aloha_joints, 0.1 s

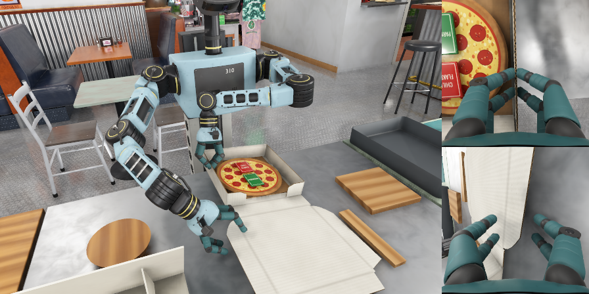R joints 62 35 -58 60 -81 70 -83, 625 -163 52, 17 64 -75, 14 -77 -63, 57, tips 18 -37 131, 19 37 131, -19 37 131, -19 -37 131. L joints 87 -2 -95 112 -116 88 24, 323 -122 77, 34 -14 -93, -4 -99 13, 0, tips 19 7 127, 19 -6 128, -19 -5 127, -19 8 128. Torso joints 633. Base. Camera 1126 -335 622, -83 26 -50, 33 94 -5
[1.514, -0.034, -1.657, 1.950, -2.033, 1.527, 0.419, 0.00, 0.019, 0.007, 0.127, 0.019, -0.006, 0.128, -0.019, -0.005, 0.127, -0.019, 0.008, 0.128, 1.090, 0.608, -1.005, 1.039, -1.409, 1.224, -1.451, 0.51, 0.018, -0.037, 0.131, 0.019, 0.037, 0.131, -0.019, 0.037, 0.131, -0.019, -0.037, 0.131, 0.633, 0.000, 0.000, 0.000]

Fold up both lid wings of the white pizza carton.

[1.527, -0.028, -1.639, 1.961, -2.013, 1.542, 0.411, 0.00, 0.019, -0.009, 0.118, 0.019, 0.021, 0.109, -0.019, 0.020, 0.110, -0.019, -0.022, 0.107, 1.082, 0.601, -1.009, 1.037, -1.413, 1.212, -1.453, 0.51, 0.019, -0.036, 0.131, 0.019, 0.037, 0.131, -0.019, 0.037, 0.131, -0.019, -0.037, 0.131, 0.633, 0.000, 0.000, 0.000]
